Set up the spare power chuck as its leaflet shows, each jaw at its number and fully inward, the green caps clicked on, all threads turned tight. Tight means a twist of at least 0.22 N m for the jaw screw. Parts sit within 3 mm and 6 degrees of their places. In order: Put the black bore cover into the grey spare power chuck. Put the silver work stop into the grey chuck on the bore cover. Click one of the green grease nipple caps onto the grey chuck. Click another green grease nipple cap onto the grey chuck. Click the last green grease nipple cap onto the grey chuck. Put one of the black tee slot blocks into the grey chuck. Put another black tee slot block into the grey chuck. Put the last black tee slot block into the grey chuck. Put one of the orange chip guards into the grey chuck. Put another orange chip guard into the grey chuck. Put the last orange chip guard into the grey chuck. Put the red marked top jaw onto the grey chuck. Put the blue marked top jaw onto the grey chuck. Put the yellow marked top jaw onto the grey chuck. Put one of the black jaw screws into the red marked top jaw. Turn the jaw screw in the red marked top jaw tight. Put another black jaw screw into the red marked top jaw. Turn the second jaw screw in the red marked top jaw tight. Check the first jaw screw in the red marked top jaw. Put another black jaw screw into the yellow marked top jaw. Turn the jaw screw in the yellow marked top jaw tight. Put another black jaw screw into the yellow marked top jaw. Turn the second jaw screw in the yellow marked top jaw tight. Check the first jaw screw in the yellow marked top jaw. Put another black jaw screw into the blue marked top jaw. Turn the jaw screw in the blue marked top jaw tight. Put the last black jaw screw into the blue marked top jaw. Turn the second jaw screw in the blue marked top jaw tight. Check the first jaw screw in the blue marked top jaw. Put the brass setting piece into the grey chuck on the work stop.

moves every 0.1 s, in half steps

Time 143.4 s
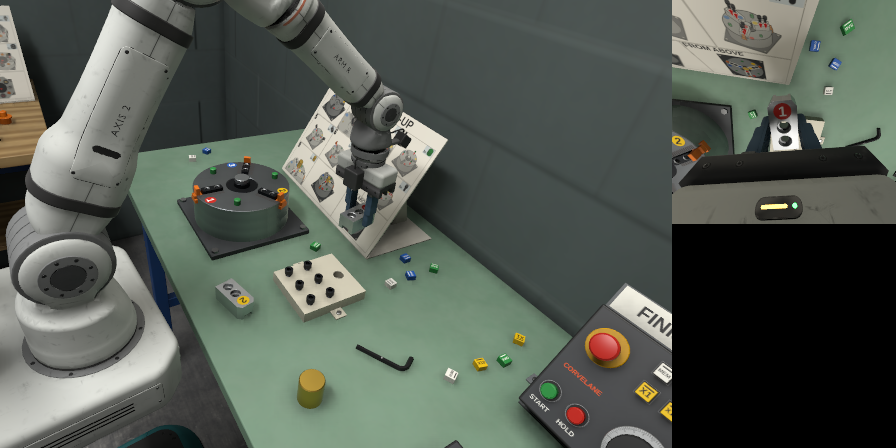C534 R523622437501600500570500428036e459510394

R393480533500510503500
R392482535500510500500
R392480535500510500500
R393480533502510501500
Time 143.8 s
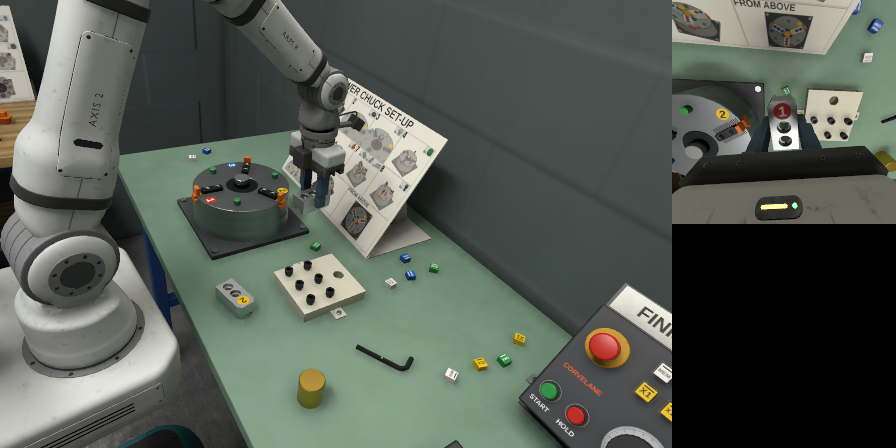C534 R500618444501600500564499423036e445505392

R394480534502510501500
R392480535499508502500
R392480535499508502500
R392480535502508501500
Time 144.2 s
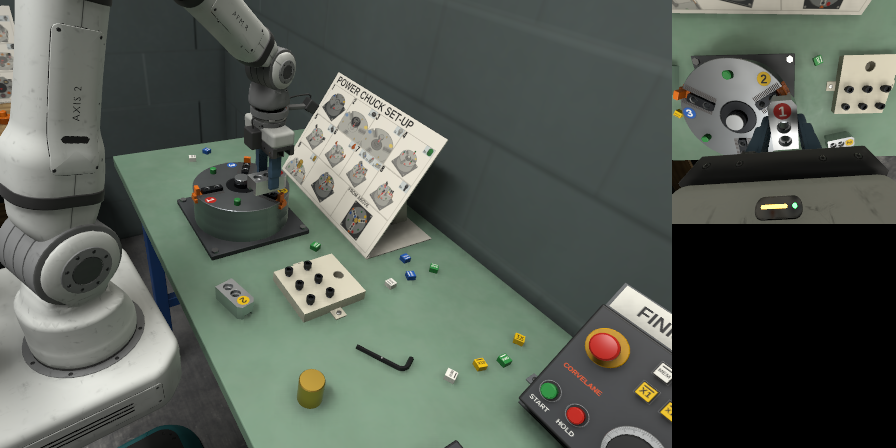C534 R476615451501600500559499419036e434502388

R394482534502508501500
R397486534502506501500
R408494530500504503500
R441512520
